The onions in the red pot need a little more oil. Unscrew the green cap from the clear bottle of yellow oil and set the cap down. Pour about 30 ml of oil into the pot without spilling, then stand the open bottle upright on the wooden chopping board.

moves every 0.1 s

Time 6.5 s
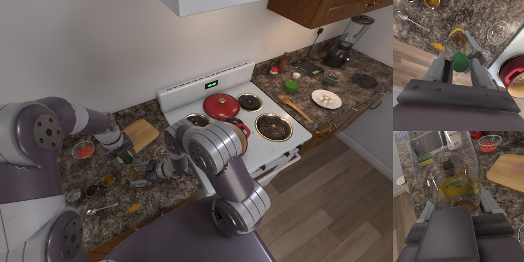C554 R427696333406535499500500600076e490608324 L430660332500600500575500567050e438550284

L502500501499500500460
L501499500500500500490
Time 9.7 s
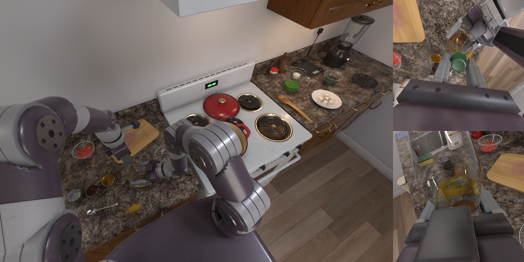C554 R427696333406535499500501600077e490608324 L430659333501600500566499425036e438551284

L500499499500455501500
L501499499501464501500
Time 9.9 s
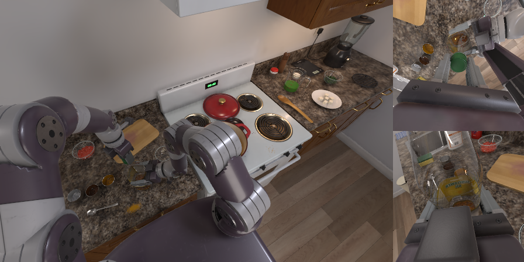C554 R427696333406535499500501600077e490608324 L430659333500600499587500451036e438551284

L501497499501479500500
L501496499500493500500
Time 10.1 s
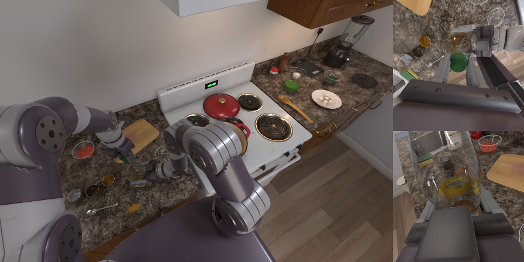C554 R427696332406535499500501600077e490608324 L430659333500600500595501468036e439551284

L500497499
L500498499500500500500
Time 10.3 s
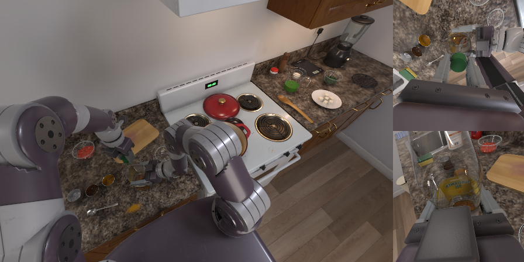C554 R427696333406535500500500600076e490608324 L430658333500600500595500468036e439551284

hold
hold
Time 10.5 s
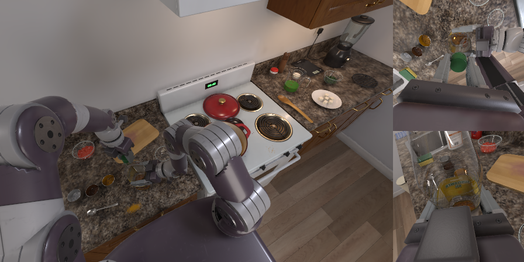C554 R427696332406535499500500600076e490608324 L430658333500600500595500469036e439550283

L501494498
L500487497
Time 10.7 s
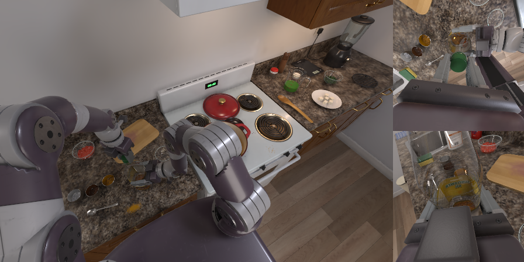C554 R427696332406535499500500600076e490608324 L430657333500600500595500468036e439550283

L496482493
L490483487
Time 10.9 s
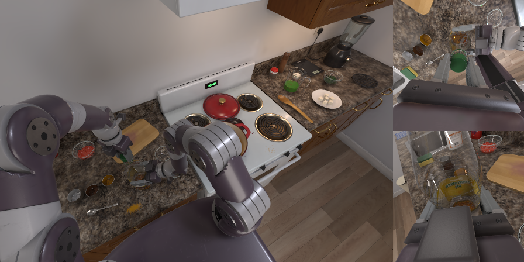C554 R427696332406535499500500600076e490608324 L430654332500600500595500468036e438548280

L481488478
R500498499 L476496473
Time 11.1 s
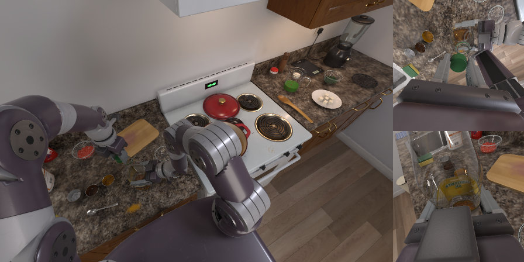C554 R427696332406535499500500600076e490608324 L426651328500600500595500468036e437546277

R501494499 L479504475
R502489499 L485510482
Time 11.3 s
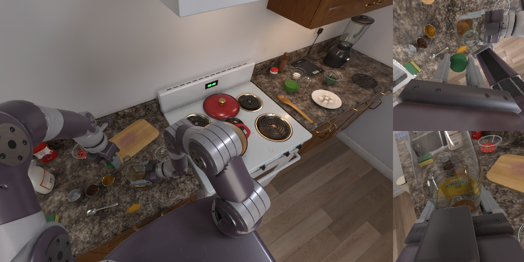C554 R427695333406535500500500600076e490607324 L421652323500600500595500468036e435545274

R503481499 L490514487
R505474499 L493516490
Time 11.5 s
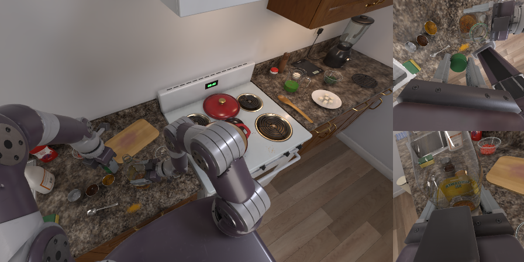C554 R428692333406535500500500600076e491604324 L419655320500600500595500468036e434545275

R509471500498501500500 L494516491
R516471501496502501500 L494517491
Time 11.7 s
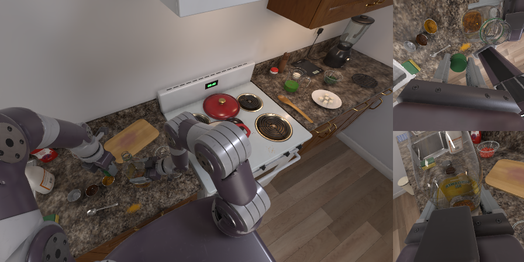C554 R430686333407536500501501600076e492598323 L417658318500600500595500468036e432546276

R527474502493505501500 L495523494
R538477503489507501500 L498531497
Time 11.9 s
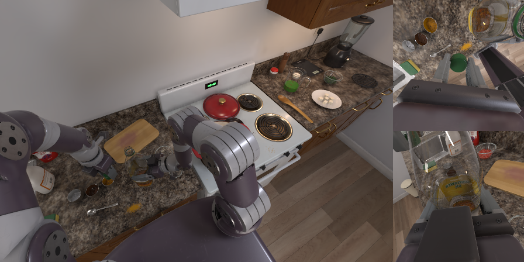C554 R435681333406535501504506600077e496592324 L416663317500600500595500468036e431549278

R545480504484509502500 L503541502
R548482504482510503500 L506549506
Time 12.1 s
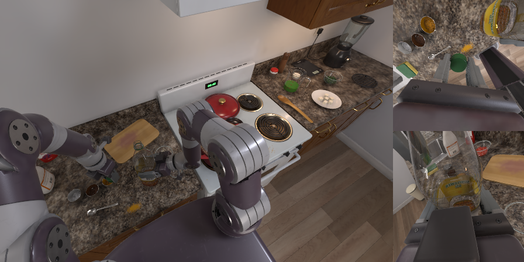C554 R444677334406535503510517598077e503588326 L416672317500600499595500468036e429554284

R547484504481510504500 L507554508
R547485504480510505500 L507556508
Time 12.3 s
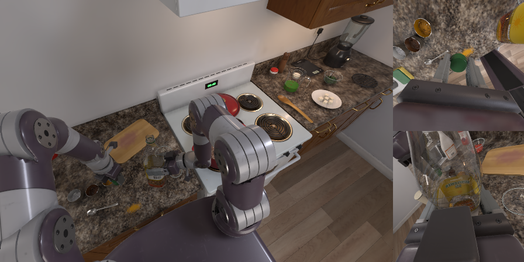C554 R454673335406534506516530594077e510585328 L417683319500600499595500468036e427562290

R545486504479510505500 L508555508
R544487504479510506500 L507554507
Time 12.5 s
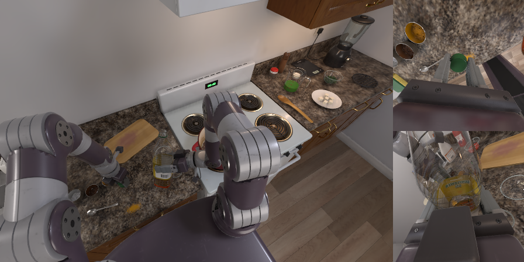C554 R463671336405532507522544587077e519584330 L419695320500600499595500469036e427571297

R543488504479509507500 L507553507
R543490503479509508500 L507551507
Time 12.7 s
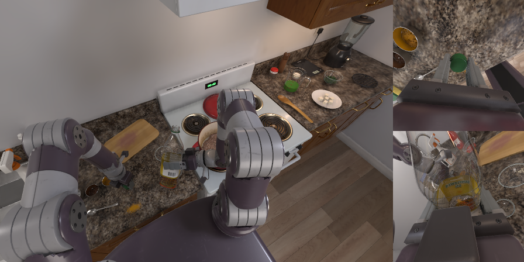C554 R473668337405528509525558578077e529583332 L420706322500600499595500468036e427581302

R541491503480509508500 L506543506
R540492504480509508500 L505534505
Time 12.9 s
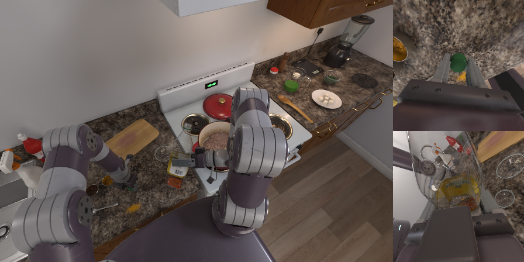C554 R481667338404525512526570567077e538584332 L421716323500600499595500468036e427590305

R540493504480508509500 L503525503
R538494503480508510500 L502516502
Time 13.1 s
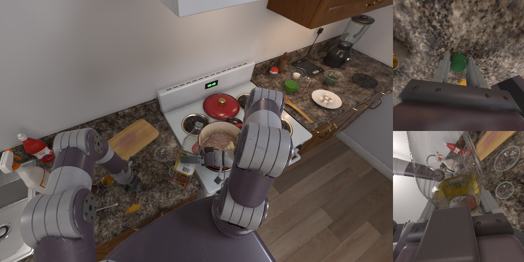C554 R490665339403521514525580554077e547585332 L422722324500600499595500468036e427596307

R537495503481508510500 L501508500
R535495503482508510500 L500504499
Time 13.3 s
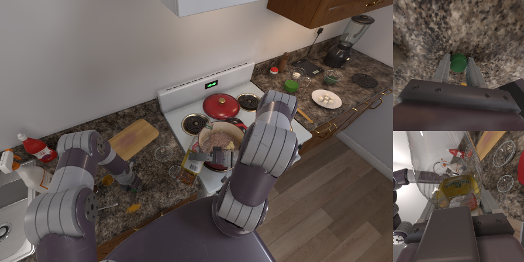C554 R498664340403516517522589541077e556586331 L422724324500600500595500468036e427598307

R527497503486506508500
R517498501491504506500 L499500499
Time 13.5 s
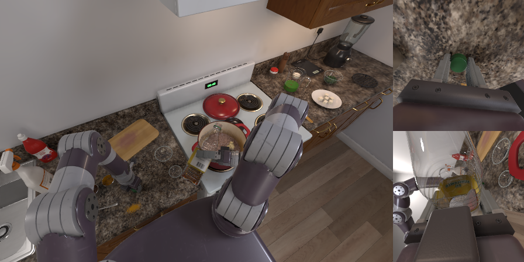C554 R504664341403512520518594530077e561588329 L422725324500600500595500468036e427598308

R507499500496502503500
R502499499
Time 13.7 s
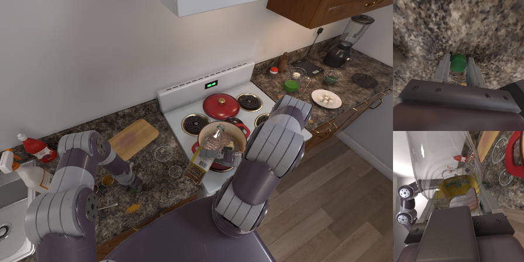C554 R506664341403511521516595527077e563589329 L422725324500600500595500468036e427599307

Re497499497 Le500499506
hold
